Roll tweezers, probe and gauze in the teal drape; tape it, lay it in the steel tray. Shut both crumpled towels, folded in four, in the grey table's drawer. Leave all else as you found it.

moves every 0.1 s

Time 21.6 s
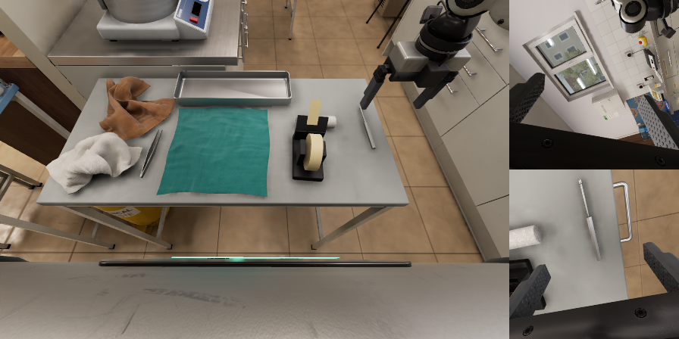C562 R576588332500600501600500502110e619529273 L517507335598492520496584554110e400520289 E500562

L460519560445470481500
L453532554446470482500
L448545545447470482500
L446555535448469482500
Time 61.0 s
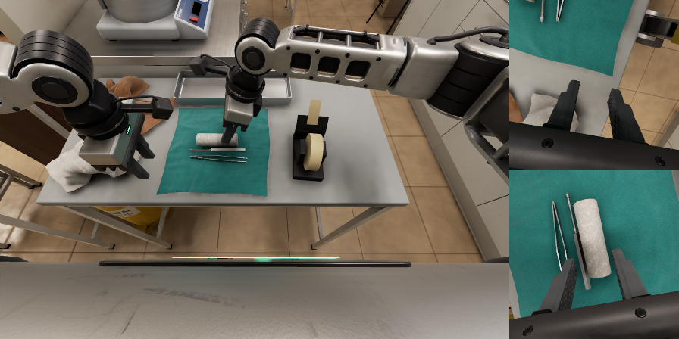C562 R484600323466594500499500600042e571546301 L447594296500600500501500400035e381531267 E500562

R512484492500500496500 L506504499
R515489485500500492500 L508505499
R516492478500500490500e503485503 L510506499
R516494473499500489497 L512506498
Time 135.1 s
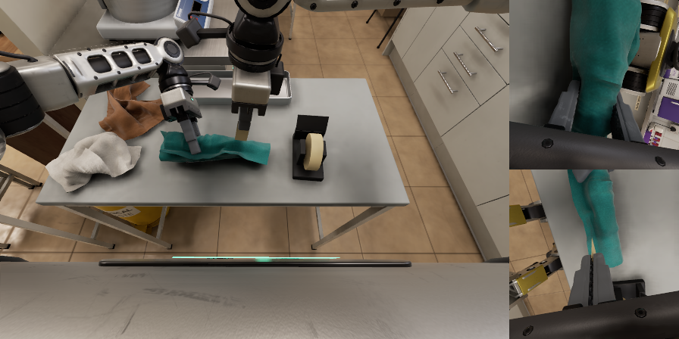C562 R495578308487599496500504600002e575519303 L469603309531553421501417444034e417549295 E500562

R479509490502500502500
R481510491502500502500
R483510491502500502500
R486509492
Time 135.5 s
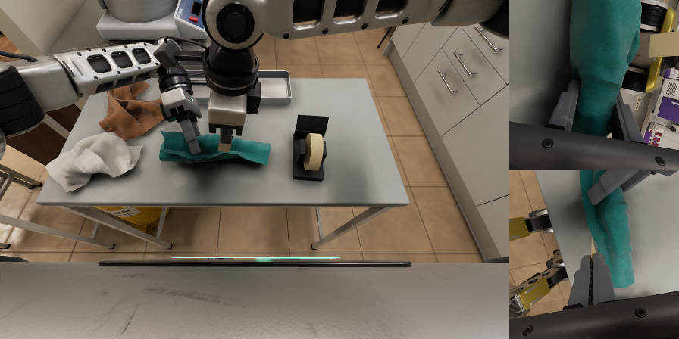C562 R487582303484599499500501600002e568521305 L470603309531553421501417444034e417549295 E500562

R489508494501500502500
R493506497
R496503498
R498501499
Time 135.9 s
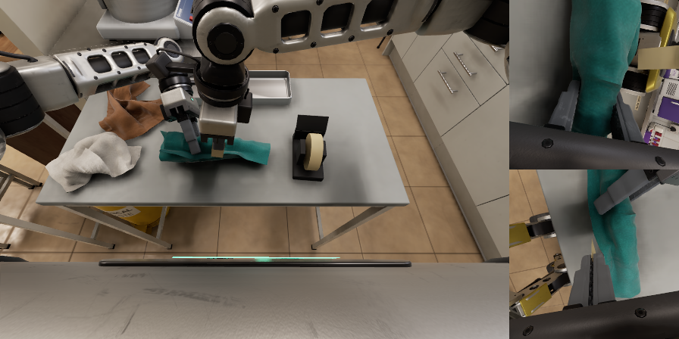C562 R484584302483598500500500600002e565523305 L469603309531553421501417444034e417549295 E500562

hold
hold
R500501500
R499502500
R497504500499500500500
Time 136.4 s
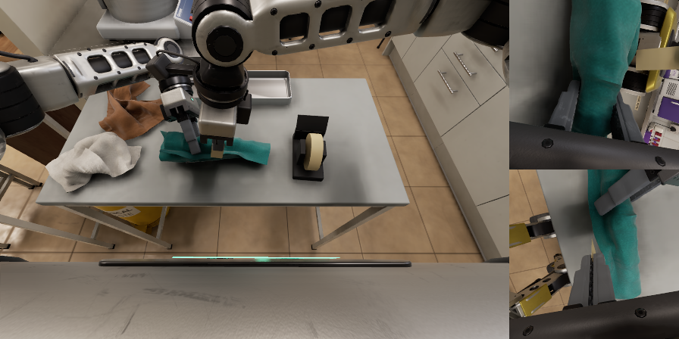C562 R484585302483598499500501600002e565523305 L469603309531553421501417444034e417549295 E500562

R496505500498500500500e495502501
R496506499497500500500e495503501
R496507499497500500500e496505501
R496507499497500500500e496505501
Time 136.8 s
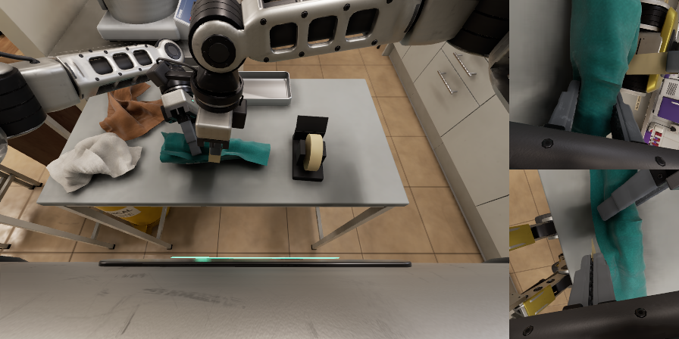C562 R482589302483598495500505600002e563525305 L469604309531553421501417444034e417549295 E500562

R496505500497500500500
R497505500497500500500
R498506500497500500500
R498507501497500500500
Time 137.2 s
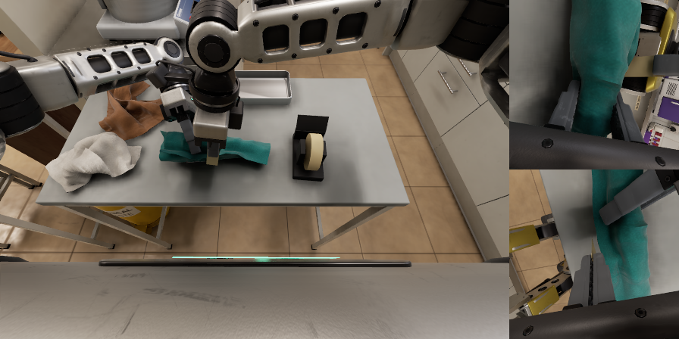C562 R480590302483598490500510599002e562527305 L469603309531553421501417444034e417549295 E500562

R498506502
R498505502498500500500
R499505504498500500500
R499503503
